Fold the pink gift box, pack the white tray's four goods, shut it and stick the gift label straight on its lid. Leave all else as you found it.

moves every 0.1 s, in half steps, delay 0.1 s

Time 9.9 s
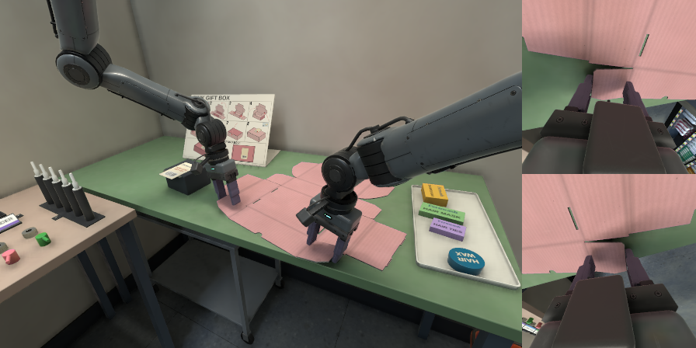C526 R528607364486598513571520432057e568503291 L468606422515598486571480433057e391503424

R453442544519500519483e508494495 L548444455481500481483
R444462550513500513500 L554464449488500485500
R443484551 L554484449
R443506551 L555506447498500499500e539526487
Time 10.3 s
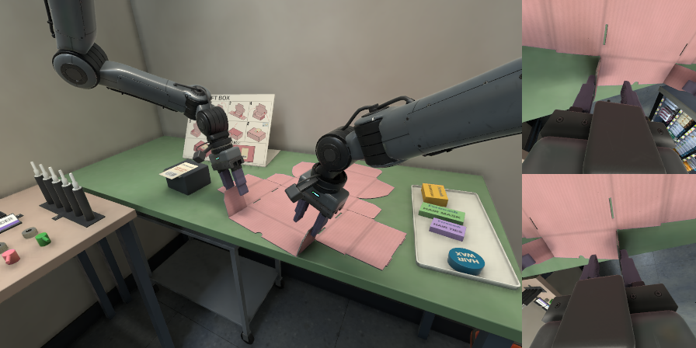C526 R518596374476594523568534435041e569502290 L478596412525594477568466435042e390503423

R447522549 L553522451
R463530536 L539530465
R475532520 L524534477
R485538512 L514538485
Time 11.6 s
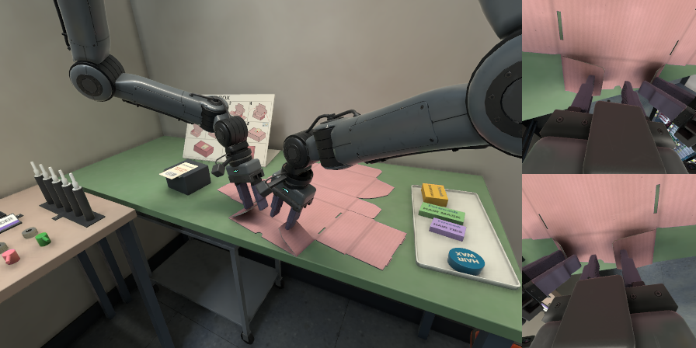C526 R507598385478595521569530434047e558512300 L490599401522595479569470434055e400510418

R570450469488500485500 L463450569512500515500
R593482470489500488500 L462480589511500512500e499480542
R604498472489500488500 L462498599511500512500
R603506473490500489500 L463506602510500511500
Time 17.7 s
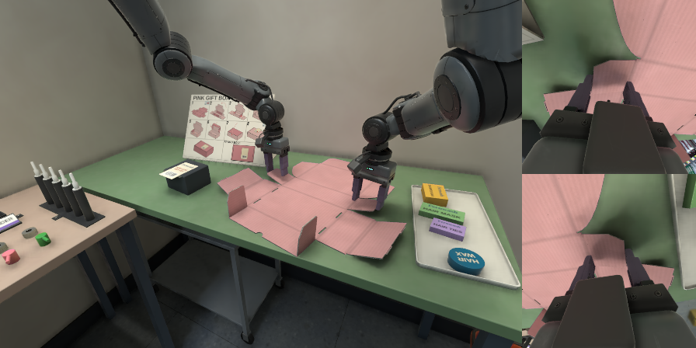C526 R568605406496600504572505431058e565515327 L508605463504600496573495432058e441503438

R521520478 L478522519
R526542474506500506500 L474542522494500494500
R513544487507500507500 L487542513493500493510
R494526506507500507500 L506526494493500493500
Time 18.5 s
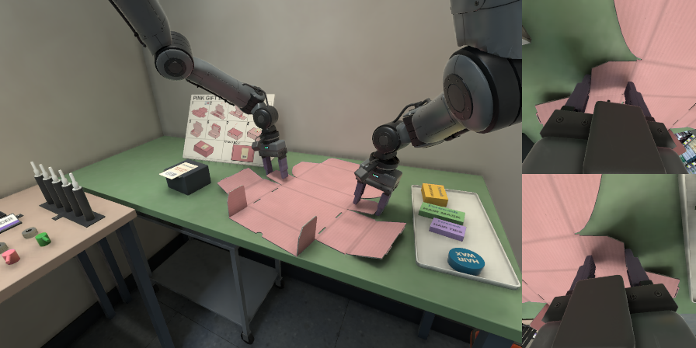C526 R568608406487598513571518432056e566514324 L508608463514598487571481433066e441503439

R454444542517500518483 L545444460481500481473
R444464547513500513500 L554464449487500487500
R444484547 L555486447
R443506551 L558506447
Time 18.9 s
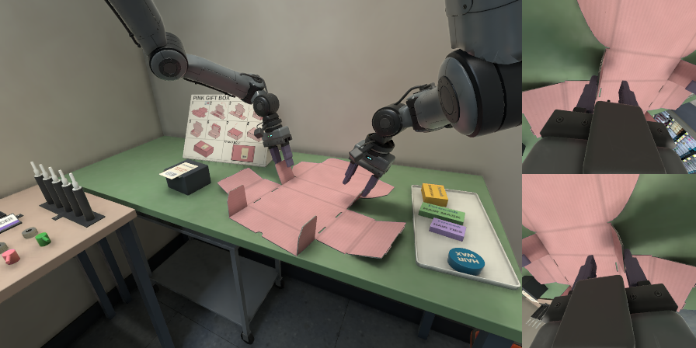C526 R559597414476594523568533435044e563515324 L516597455524594477569466436040e438503439

R447522549 L553522451
R461530535 L538530463
R477532521500500500500 L524534477
R484538514 L515538488
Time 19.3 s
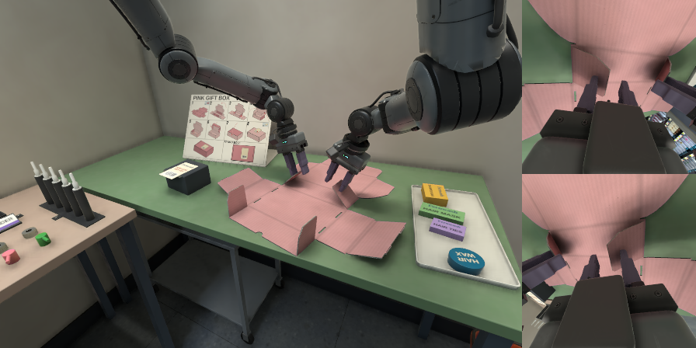C526 R549600424475594524568534435040e559517333 L527600445525594476569466436040e447505434

R488540511 L511540490
R494526506 L506526494
R497510501 L501510498
hold
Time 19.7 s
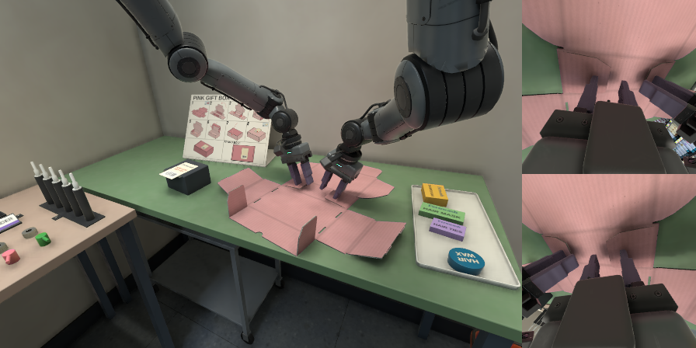C526 R546608426475594523568534435040e557517337 L529608442525594476569466436040e453504432

R498494499500500500515 L501496498500500500515
R497456501495500497500 L503458499505500503500
R500414500493500493500e500500493 L500414500509500508500
R514400490489500488500 L483398515511500512500
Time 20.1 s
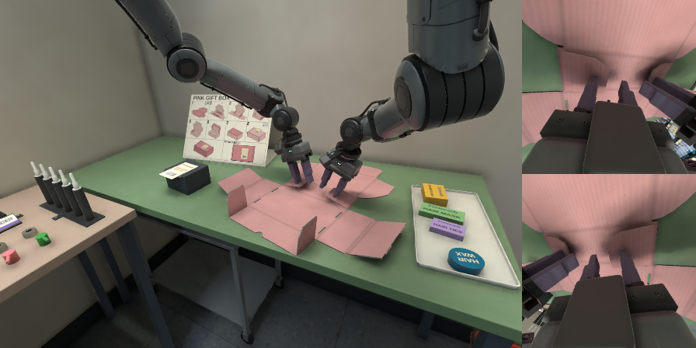C526 R546604426477595522569532435040e557517336 L530604442523595478569468435040e450505432

R527410472486498484540 L472408525513502513540
R507448464490486486539 L478446516511516509540
R483488460493472488500 L489486498508530503529
R471506460495466490500 L496502488507536500500
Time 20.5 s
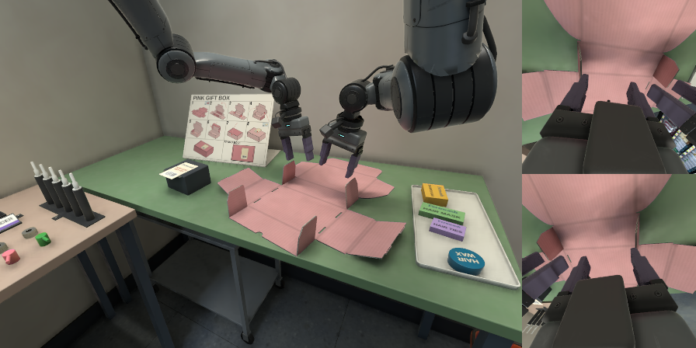C526 R548586422485598514574520436083e555517335 L526586446515598486568479429079e444504436

R468510461495466490500 L498504489508536498500
R468508461495466490500 L498504492507536497500
R467508462495466490500 L497504491507536497500
R466508464497468491500 L498506489507536497500
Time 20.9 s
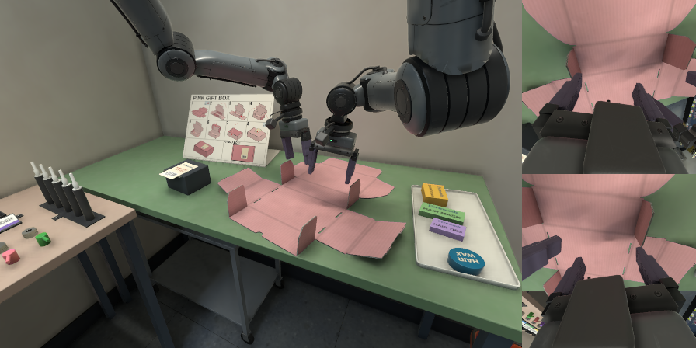C526 R541588413491599507590511457094e555518332 L525587443513598488545483412094e444503437

R466508464497468491500 L499508487507536497500
R465510466495466492500 L502508489506536494500
R461510472497466493500 L500510493506536494500
R456510476497466493500 L499512494506536494500e496492514
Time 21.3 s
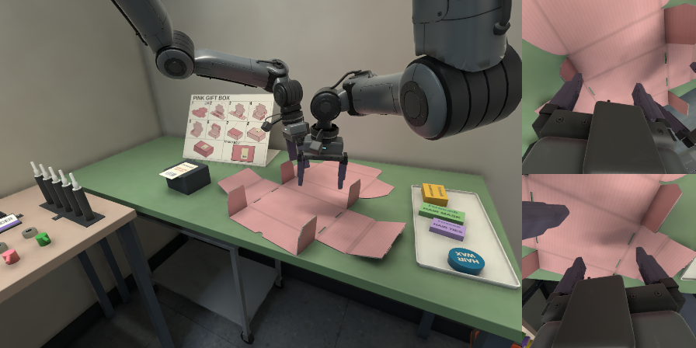C526 R533590405497600502598504481094e556517330 L525588441513599489518487403094e444502438

R452512479499466494500 L501514491504536493500
R448514485500466496500 L503516492503536492500
R447514490499464497500 L504516493503536492500
R443514492501464498500 L503518495504536491500
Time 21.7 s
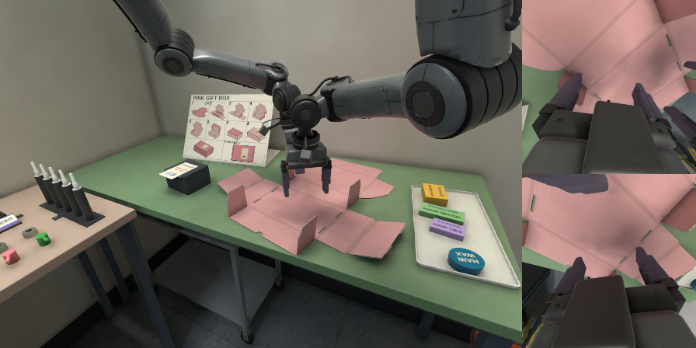C526 R523592401501600501600499507094e559517331 L525591439515598488490490401094e443501441

R441514493501466498500 L503520492502536489500
R442516491501466498500 L503520492501534491500
R441516493501466498500 L504518493501534491500
R443514492501466498500 L504518493502536489500
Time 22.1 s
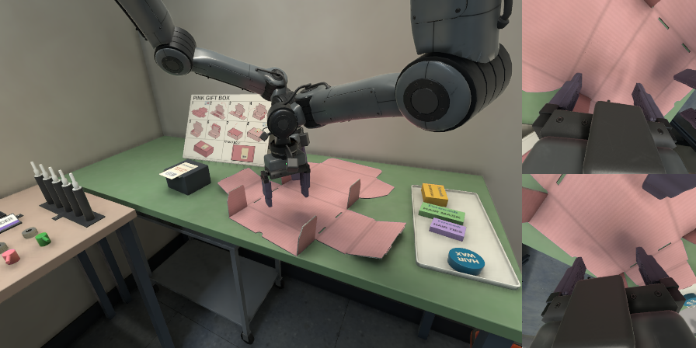C526 R510596399503600502594497534094e559516338 L525596437518597485462493408094e444500442

R443514492501466498500 L503520492502536489500
R441514493501464498500 L503522492501534491500
R447514494501468498500 L503518495503532492500
R467508496500480500500 L502510497502520494500
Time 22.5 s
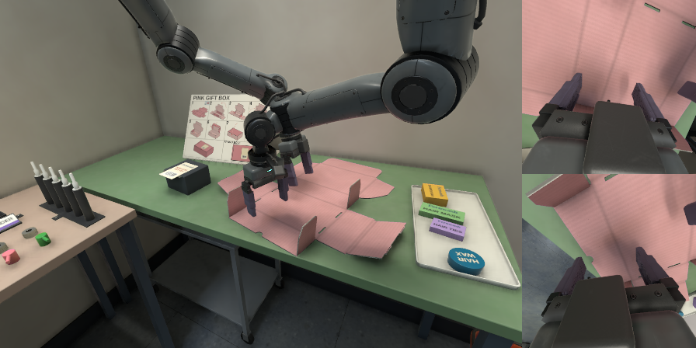C526 R497599398504600503581495558094e557516346 L526600436521596481438498421094e446499442

hold
L500500500500500500500
L500500500
R499506502500498500500e501496513 L500506500
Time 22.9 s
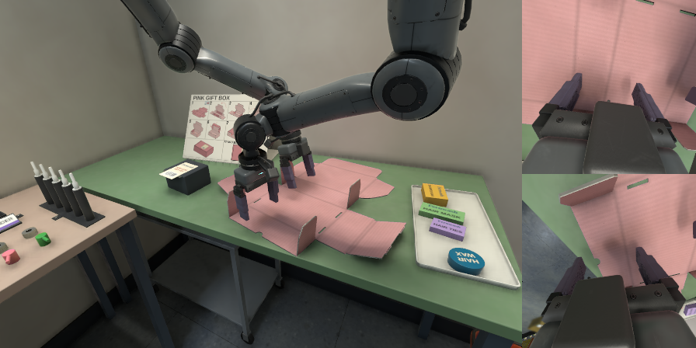C526 R493600397504600504576495565094e555516349 L526602435521596480431500427094e447499442

R490540508500490500500 L499536502
R486570517500482500500 L499562502500502500500
R491556513500486500500 L496552500
R500528507 L494528501
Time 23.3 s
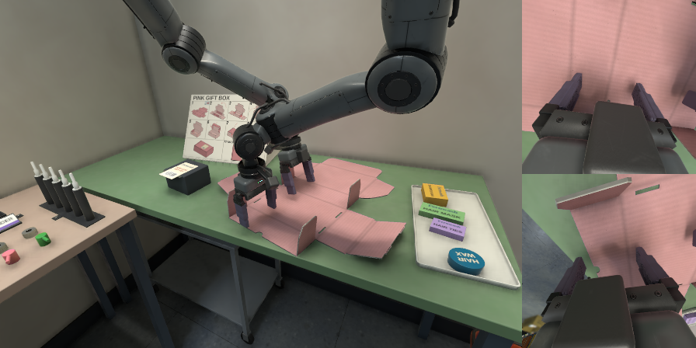C526 R491609399504600504571495571094e553514356 L526609436521596479431500428094e451500439

R515510514 L493520500
R526502526 L490524501
R524498525 L488526500
R522490521
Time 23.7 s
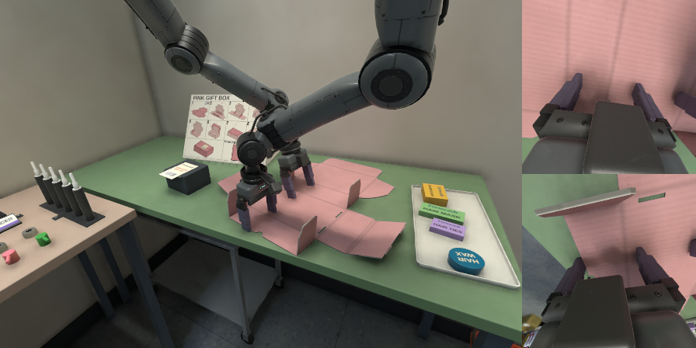C526 R492612401502600503569497573094e553513358 L526611436522595479431500428093e452500438

R519480519
R518474516
R518468516
R521462518
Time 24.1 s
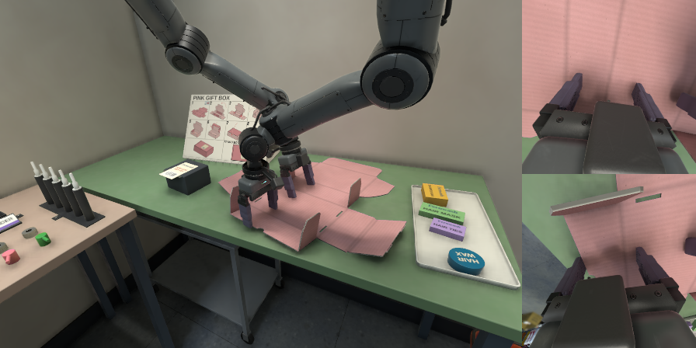C526 R493609402502600502568497573094e554513358 L526611437522595479431500428093e453500438

R522462521
R520466517
R503482488512502489500e510498495
R485504457518502483500e510498499
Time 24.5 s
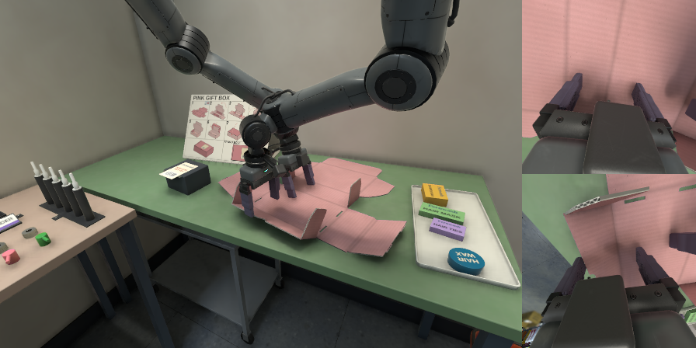C526 R495601404502600502569497573094e555514356 L526611437522595479431500428093e453500438

R486532455518500483500
R502548475517500485500
R520532499512500489500
R525502509509500494500
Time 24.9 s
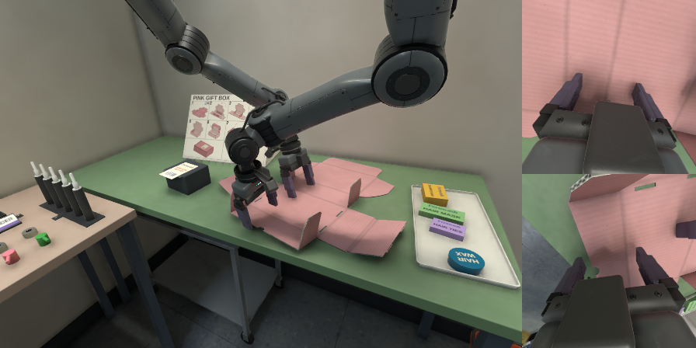C526 R493607398515598515568479571094e556512359 L526611437522595479431500428093e452501438

R522472514508500495500
R520452517506500494500
R533446531504500493500
R542450541504500493500
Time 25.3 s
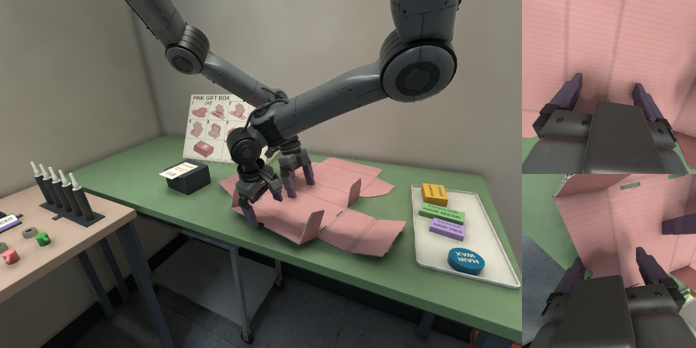C526 R497603400518596520566473570094e560511359 L526611437522595479431500428093e452500438

R553462551
R556482553
R542518527
R530552498499502502500
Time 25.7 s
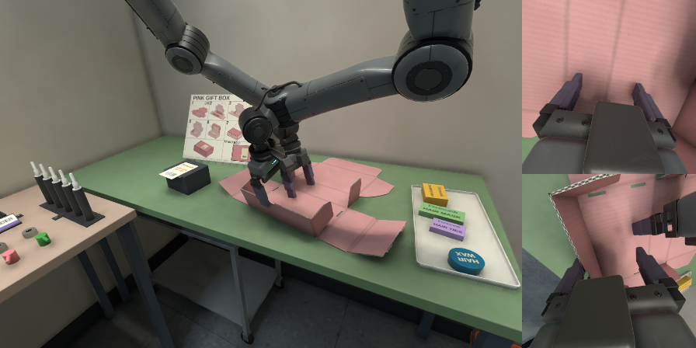C526 R507594409520596521566471570094e565510357 L526611437522595479431500428093e452500438

R526568486489502510500e510490514
R520564487480500516500e501496506
R510540492485500512500
R506516494
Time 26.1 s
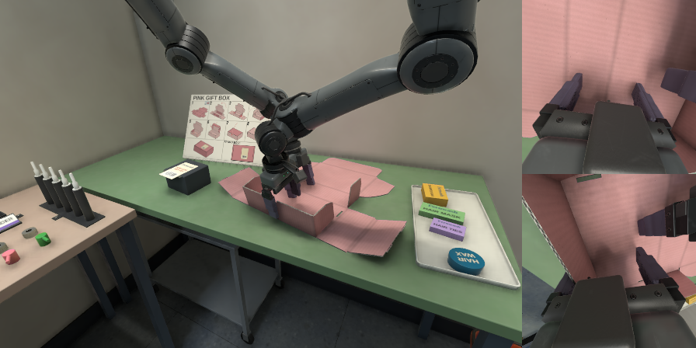C526 R511606408513598514568481571094e566509359 L526611437522595479431500428093e452500438

hold
hold
R505516503488500511500
R508530505478498519500
